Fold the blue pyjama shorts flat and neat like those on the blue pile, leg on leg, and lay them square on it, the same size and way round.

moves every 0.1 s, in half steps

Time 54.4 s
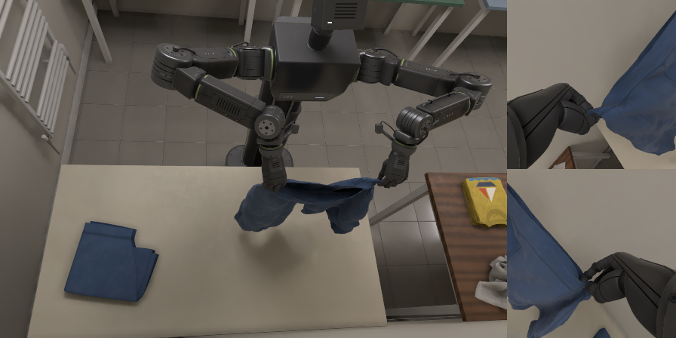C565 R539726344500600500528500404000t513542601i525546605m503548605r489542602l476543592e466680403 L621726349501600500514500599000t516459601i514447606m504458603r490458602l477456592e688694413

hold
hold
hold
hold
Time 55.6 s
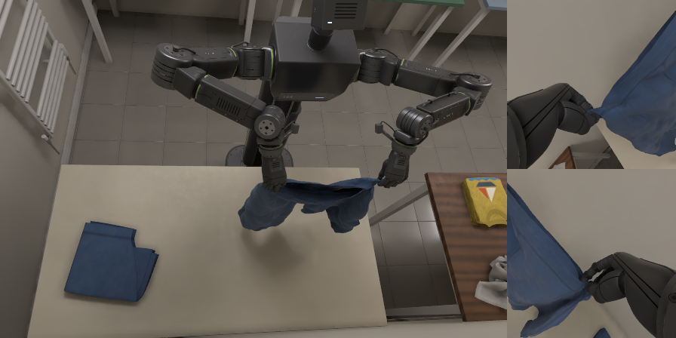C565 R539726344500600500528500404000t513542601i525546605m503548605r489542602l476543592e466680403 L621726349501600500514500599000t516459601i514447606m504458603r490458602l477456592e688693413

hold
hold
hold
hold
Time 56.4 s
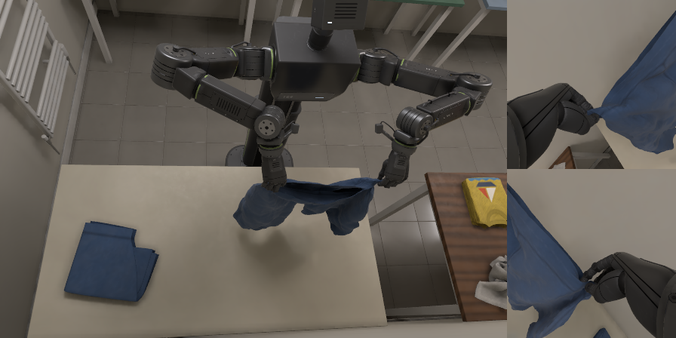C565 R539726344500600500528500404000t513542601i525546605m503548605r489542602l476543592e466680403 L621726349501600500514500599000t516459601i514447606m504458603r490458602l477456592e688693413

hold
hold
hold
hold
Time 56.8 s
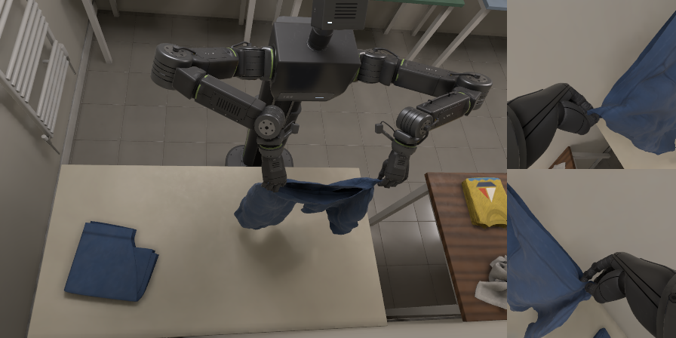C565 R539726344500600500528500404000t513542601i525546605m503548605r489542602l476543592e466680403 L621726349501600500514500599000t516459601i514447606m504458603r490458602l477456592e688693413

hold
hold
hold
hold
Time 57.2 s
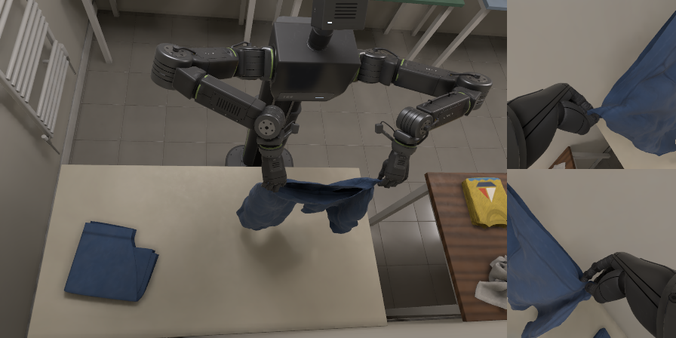C565 R539726344500600500528500404000t513542601i525546605m503548605r489542602l476543592e466680403 L621726350501600500514500599000t516459601i514447606m504458603r490458602l477456592e688693413

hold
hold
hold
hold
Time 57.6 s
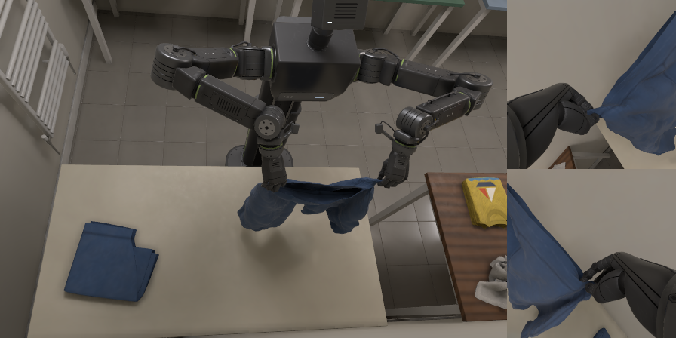C565 R539726344500600500528500404000t513542601i525546605m503548605r489542602l476543592e466680403 L621726349501600500514500599000t516459601i514447606m504458603r490458602l477456592e688693413

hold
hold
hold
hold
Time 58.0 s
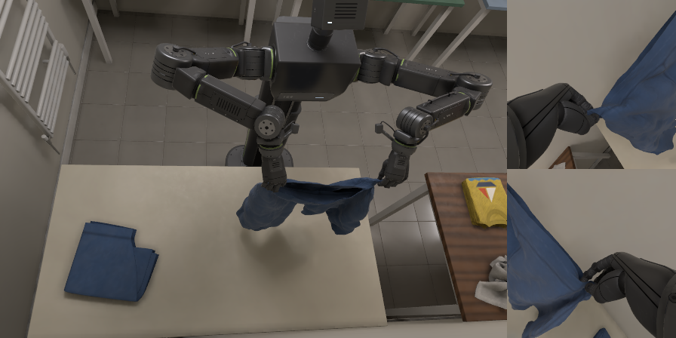C565 R539726344500600500528500404000t513542601i525546605m503548605r489542602l476543592e466680403 L621726349501600500514500599000t516459601i514447606m504458603r490458602l477456592e688693413

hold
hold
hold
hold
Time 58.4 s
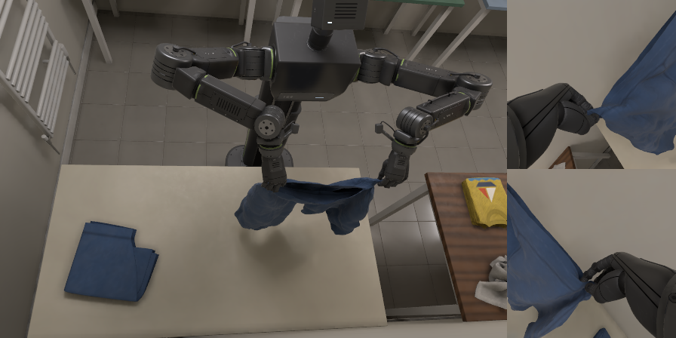C565 R539726344500600500528500404000t513542601i525546605m503548605r489542602l476543592e466680403 L621726349501600500514500599000t516459601i514447606m504458603r490458602l477456592e688693413

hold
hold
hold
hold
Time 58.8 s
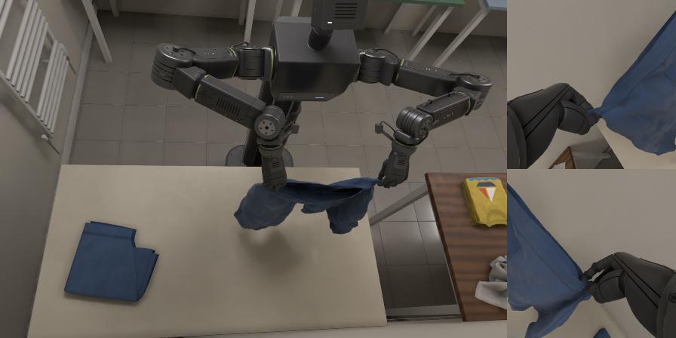C565 R539726344500600500528500404000t513542601i525546605m503548605r489542602l476543592e466680403 L621726349501600500514500599000t516459601i514447606m504458603r490458602l477456592e688693413

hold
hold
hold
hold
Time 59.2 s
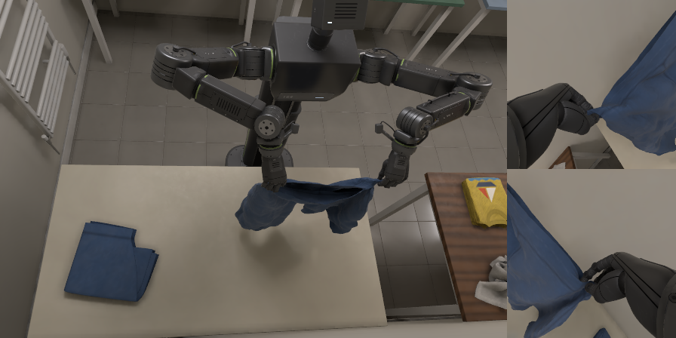C565 R539726344500600500528500404000t513542601i525546605m503548605r489542602l476543592e466680403 L621726349501600500514500599000t516459601i514447606m504458603r490458602l477456592e688693413

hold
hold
R500498508500498500500 L500498508500496500500
R497500513500496500500 L501500512500492500500e499490504
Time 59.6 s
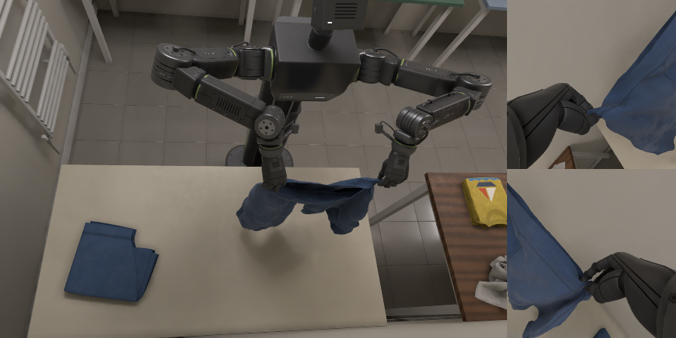C565 R539726344500600500528500404000t513542601i525546605m503548605r489542602l476543592e466680403 L621726350501600500513500599000t516459601i514447606m504458603r490458602l477456592e688693413

R496500519500494500500 L500500518498486500500e500484508
R495502524500492500500 L501500522499484502500e498482511
R494502526498492500500 L500500527499482502500e499480513
R494502526498490500500 L503502528500480500500e497478511
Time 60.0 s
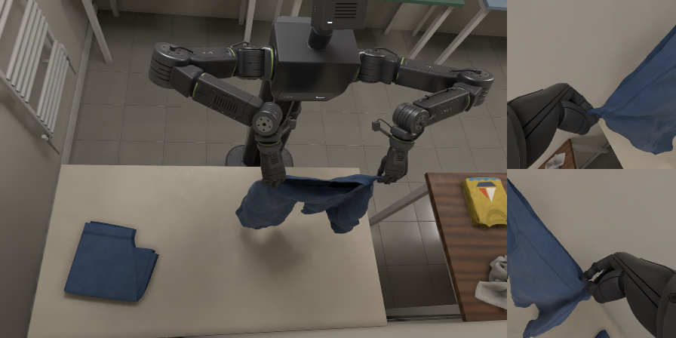C565 R539726347500600500532500405000t513542601i525546605m503548605r489542602l476543592e464681405 L621726353500600499504501600000t516459601i514447606m504458603r490458602l477456592e688691415

R494502528500490500500 L503502528500478500500e496478509
R494502528500490500500 L503502530500478500500e496480509
R495504530500490502500 L501502531500478500500e494480508
R494504528500490502500 L503502530500478500500e494478508
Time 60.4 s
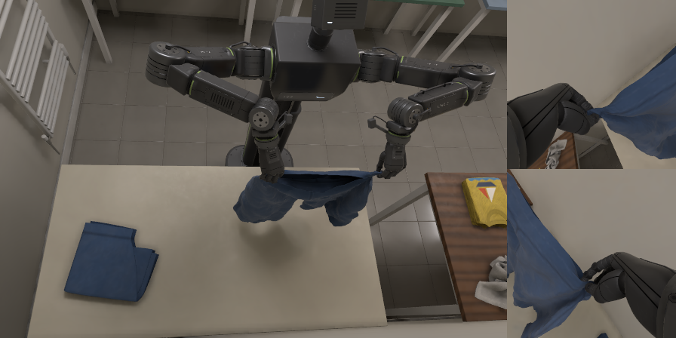C565 R538727352500600500538500407000t513542601i525546605m503548605r489542602l476543592e461683407 L621727357500600499492501600000t516459601i514447606m504458603r490458602l477456592e688687417

R494502528500490500500 L503502528502480500500e494478508
R494502524500490500500 L502502526502482500500e492476508
R495502522500492500500 L501502522500484500500e492478508
R495502520500492500500 L502500518500486500500e494478508
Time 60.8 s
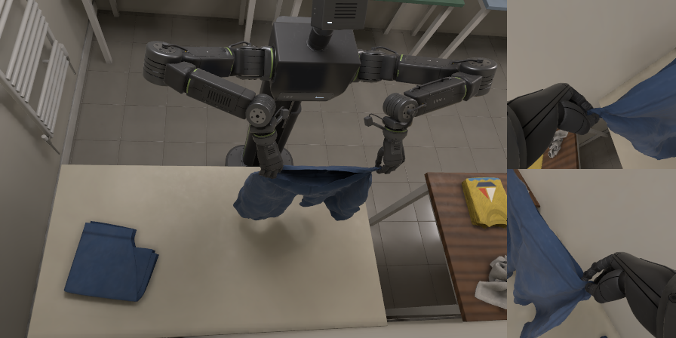C565 R537728355500600499542500409000t513542601i525546605m503548605r489542602l476543592e459685409 L622728361500600500483500598000t516459601i514447606m504458603r490458602l477456592e686684419

L503498514
hold
hold
hold
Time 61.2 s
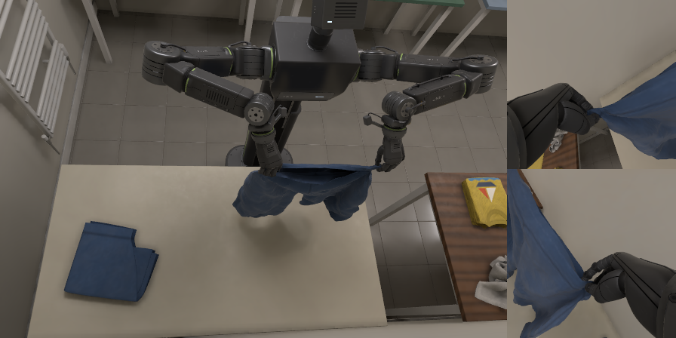C565 R537728356500600499544499410000t513542601i525546605m503548605r489542602l476543592e458686410 L622728362499600500479500598000t516459601i514447606m504458603r490458602l477456592e686682419

hold
hold
L500498502
hold
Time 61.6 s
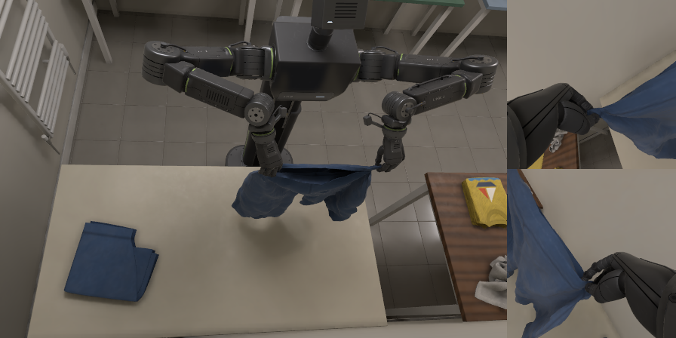C565 R537728356500600500544500410000t513542601i525546605m503548605r489542602l476543592e458686410 L622728362499600500479500598000t516459601i514447606m504458603r490458602l477456592e686682419

hold
hold
hold
hold
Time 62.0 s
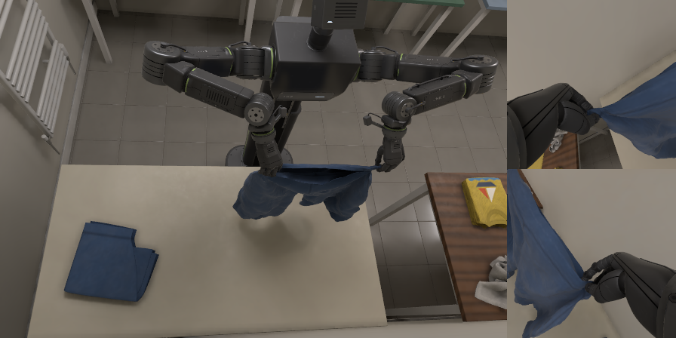C565 R537728356500600500544500410000t513542601i525546605m503548605r489542602l476543592e458686410 L622728362500600500479500598000t516459601i514447606m504458603r490458602l477456592e686682419

hold
hold
hold
hold
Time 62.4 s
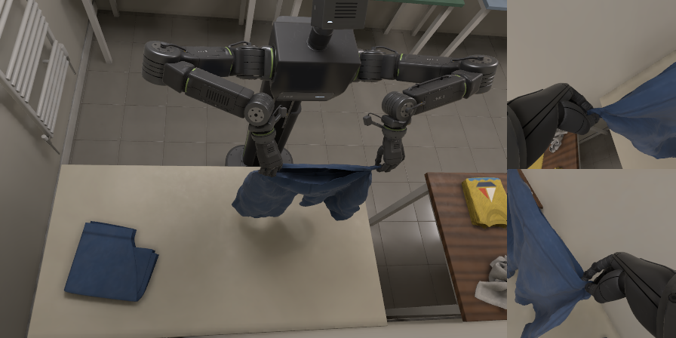C565 R537728356500600500544500410000t513542601i525546605m503548605r489542602l476543592e458686410 L622728362500600500479500598000t516459601i514447606m504458603r490458602l477456592e686682419

hold
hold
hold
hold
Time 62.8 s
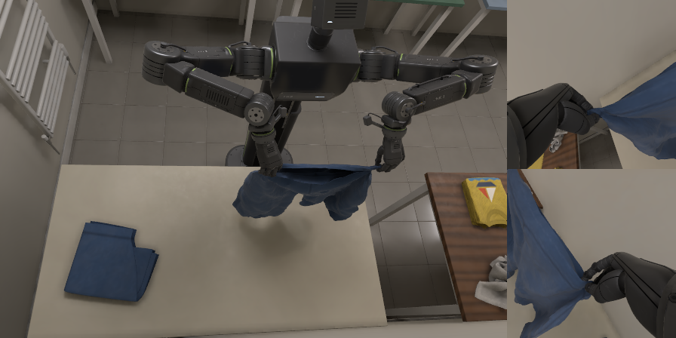C565 R537728356500600500544500410000t513542601i525546605m503548605r489542602l476543592e458686410 L622728362500600500479500598000t516459601i514447606m504458603r490458602l477456592e686682419

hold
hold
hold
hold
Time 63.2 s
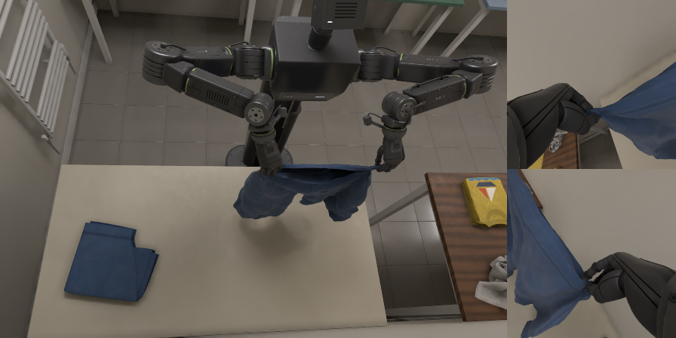C565 R537728356500600500544500410000t513542601i525546605m503548605r489542602l476543592e458686410 L622728362500600500479500598000t516459601i514447606m504458603r490458602l477456592e686682419

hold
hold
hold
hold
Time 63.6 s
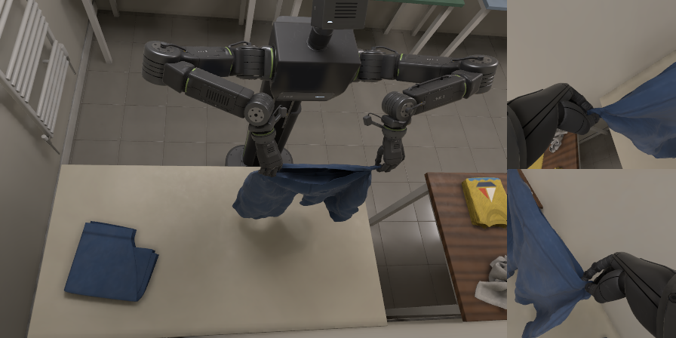C565 R537728356500600500544500410000t513542601i525546605m503548605r489542602l476543592e458686410 L622728362500600500479500598000t516459601i514447606m504458603r490458602l477456592e686682419

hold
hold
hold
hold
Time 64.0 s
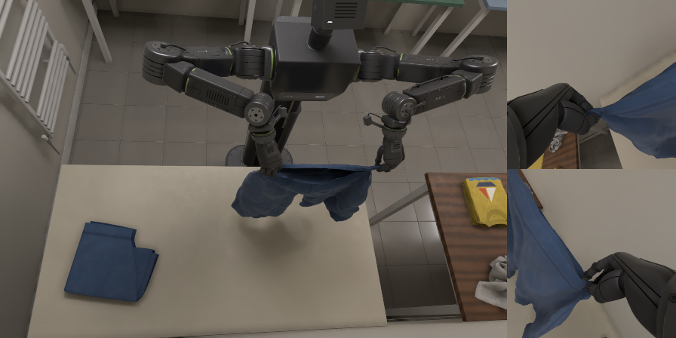C565 R537728356500600500544500410000t513542601i525546605m503548605r489542602l476543592e458686410 L622728362500600500479500598000t516459601i514447606m504458603r490458602l477456592e686682419

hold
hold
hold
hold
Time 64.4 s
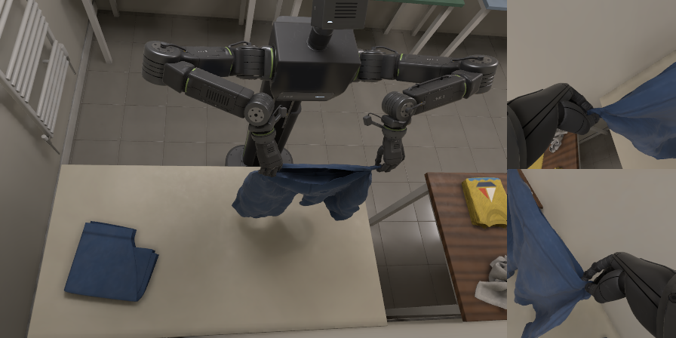C565 R537728356500600500544500410000t513542601i525546605m503548605r489542602l476543592e458686410 L622728362500600500479500598000t516459601i514447606m504458603r490458602l477456592e686682419

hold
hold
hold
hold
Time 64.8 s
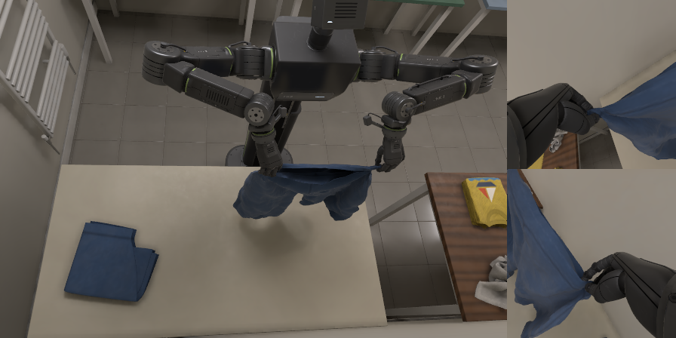C565 R537728356500600500544500410000t513542601i525546605m503548605r489542602l476543592e458686410 L622728362500600500479500598000t516459601i514447606m504458603r490458602l477456592e686682419

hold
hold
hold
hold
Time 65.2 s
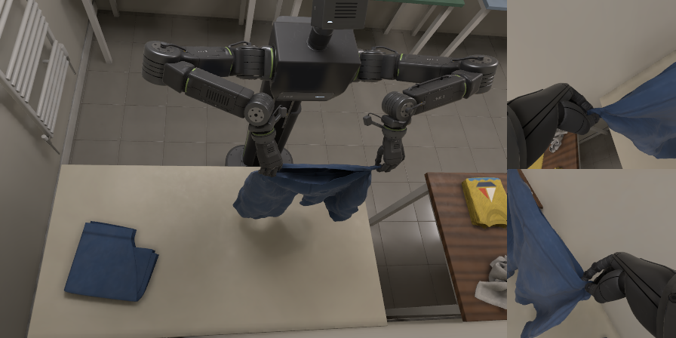C565 R537728356500600500544500410000t513542601i525546605m503548605r489542602l476543592e458686410 L622728362500600500479500598000t516459601i514447606m504458603r490458602l477456592e686682419

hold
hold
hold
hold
